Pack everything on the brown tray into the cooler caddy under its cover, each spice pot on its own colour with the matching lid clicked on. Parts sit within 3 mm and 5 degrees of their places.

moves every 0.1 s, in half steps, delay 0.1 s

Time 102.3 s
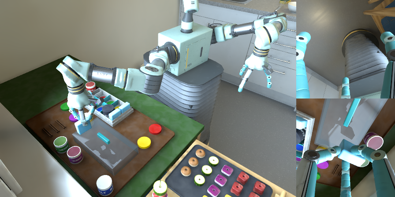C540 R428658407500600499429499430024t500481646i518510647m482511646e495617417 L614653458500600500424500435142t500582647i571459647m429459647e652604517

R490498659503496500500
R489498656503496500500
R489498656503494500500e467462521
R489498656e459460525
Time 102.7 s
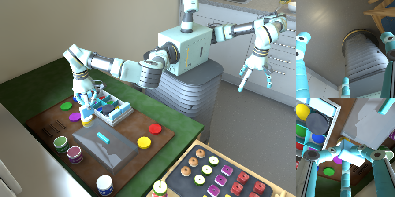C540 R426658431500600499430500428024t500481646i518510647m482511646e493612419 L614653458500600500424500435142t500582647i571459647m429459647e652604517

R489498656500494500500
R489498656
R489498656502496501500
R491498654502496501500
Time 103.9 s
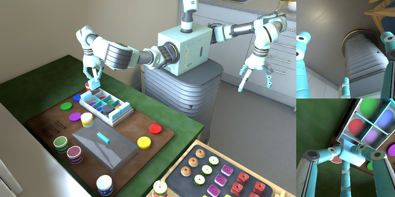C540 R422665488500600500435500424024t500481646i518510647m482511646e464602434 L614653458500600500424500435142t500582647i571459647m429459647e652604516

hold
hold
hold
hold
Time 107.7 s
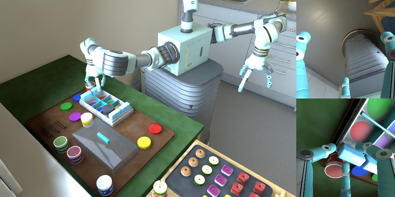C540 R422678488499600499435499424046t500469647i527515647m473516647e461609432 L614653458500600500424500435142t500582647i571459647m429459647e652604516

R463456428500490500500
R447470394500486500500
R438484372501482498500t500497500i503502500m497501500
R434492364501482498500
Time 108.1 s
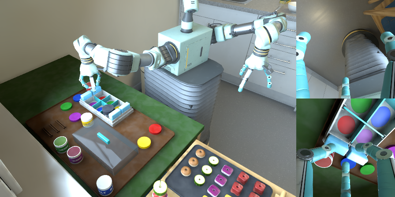C540 R417671477499600499439499421046t500469647i527515647m473516647e466606431 L614653458500600500424500435142t500582647i571459647m429459647e652604516

R433496361500480500500t500496500
R435498363500480500500t500496500i503502500m496502500
R438500368500480500500
R447506386498482499500t500493500i506504500m494504500e492518497
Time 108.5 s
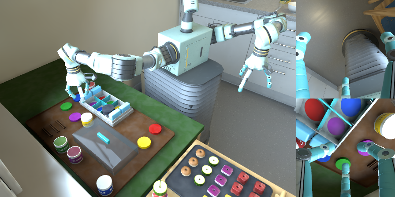C540 R406671456500600501448501415055t500465647i530518647m469517647e469610427 L614653458500600500424500435142t500582647i571459647m429459647e652604516

R458510412497484500500m495503500
R475510447497488500500
hold
R496500492
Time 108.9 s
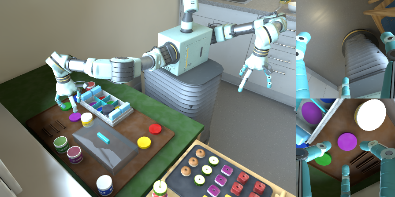C540 R400673442501600500455501411067t500459647i535521647m464520647e468612427 L614653458500600500424500435142t500582647i571459647m429459647e652604517

R498498499
hold
hold
R498522503
R499546504
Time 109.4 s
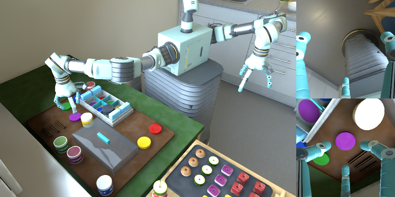C540 R400673441500600500456500410067t500458647i536521647m464521647e468613427 L614653458500600500424500435142t500582647i571459647m429459647e652604517

R499572504
R499582504
R499574504
R500556503
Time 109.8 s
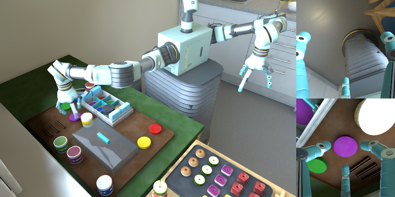C540 R400684442500600500456500410067t500458647i536521647m464521647e467617426 L614653458500600500424500435142t500582647i571459647m429459647e652604517

R500532503
hold
hold
R500502503i501500500
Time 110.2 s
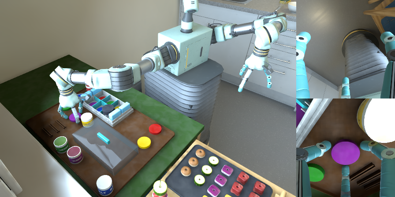C540 R400689442500600500456500410067t500458647i536521647m464521647e467620425 L614653458500600500424500435142t500582647i571459647m429459647e652604517

hold
Rt500508500i493495500m508496500
Rt500505499i494496499m506497499
Rt500518495i477486492m523487492
Rt500531487i461478479m538478479
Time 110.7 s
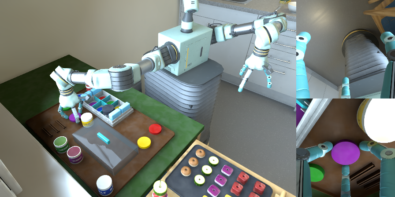C540 R400689442500600500456500410059t500463647i533519647m468519647e466621425 L614653458500600500424500435142t500582647i571459647m429459647e652604516

Rt500540479i454473466m546473466
Ri455474468m544474468
hold
Rt500538480
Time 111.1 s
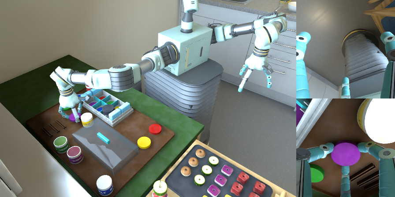C540 R400690442500600500456500410051t500466645i529517645m471516645e466621425 L614653458500600500424500435142t500582647i571459647m429459647e652604516

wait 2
R500476503
R500452503
R500418503
R504396495
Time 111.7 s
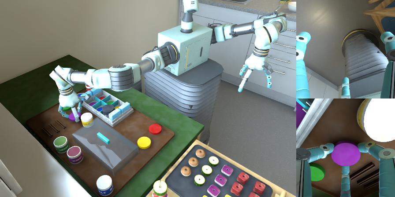C540 R400688442500600500455500411051t500467645i529517645m471516645e467620425 L614653458500600500424500435142t500582647i571459647m429459647e652604517

R513404462496496505500
R524426423494492508500
R535456389492486511500e569484474 L500498503
R542478369491482513500
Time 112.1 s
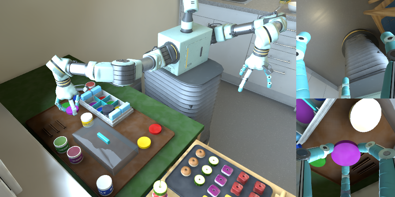C540 R401674437498600499457498410051t500467645i529517645m471516645e470614425 L614653458500600500424500435142t500582647i571459647m429459647e652604517

R545490362488480513500
R546496360488478513500
R547496358486476512500
R547498358486476512500
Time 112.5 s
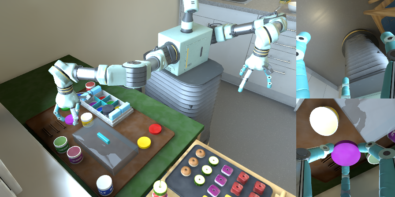C540 R407672416492599493466491406051t500467645i529517645m471516645e482614420 L614653458500600500424500435142t500582647i571459647m429459647e652604517

R546498360486478512500
R544500366486478512500
R539502387488480509500
R531506411491484506500
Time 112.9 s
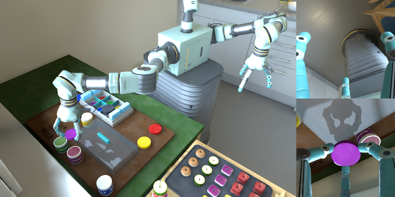C540 R414672394487598485479483404051t500467645i529517645m471516645e490619417 L614653458500600500424500435142t500582647i571459647m429459647e652604517

R520504445496488502500
R510502473497494500500
hold
Ri456472468m544475469
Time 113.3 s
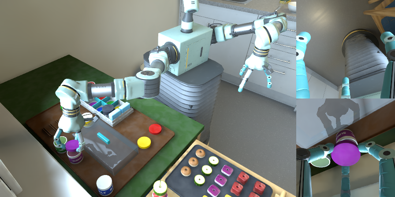C540 R418673383486597481486479403051t500467645i529517645m471516645e493622416 L614653458500600500424500435142t500582647i571459647m429459647e652604517

hold
hold
R496504502500500497500
R494512501501500496500e488502503
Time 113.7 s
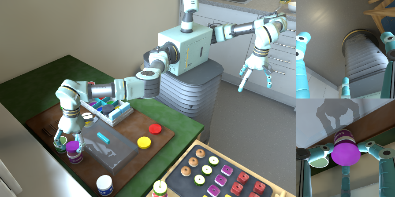C540 R418673382486597481487479403051t500467645i530517645m472517645e493622416 L614653458500600500424500435142t500582647i571459647m429459647e652604517

R494518501
R497520500
R498514499
R500508497
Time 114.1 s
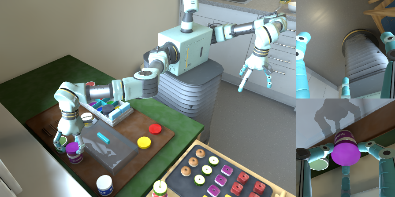C540 R417676382488597481486479403051t500467645i530517645m472517645e491622416 L614653458500600500424500435142t500582647i571459647m429459647e652604517

R497502498501500498500
R495502496504500498500
R495502496510500493500
R495504496516500489500
